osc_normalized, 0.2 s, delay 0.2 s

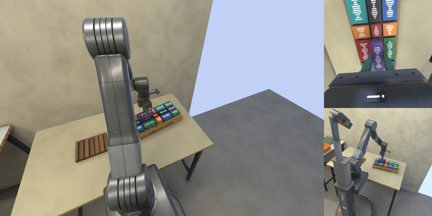R 487 -205 147, -1 0 -100, -100 -8 1, 32. Base. Camera -95 -37 769, 64 -32 -70, -44 -90 0

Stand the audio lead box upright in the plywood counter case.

[-0.001, 0.000, -0.023, 0.000, 0.000, 0.000, 0.45, 0.000, 0.000, 0.000]
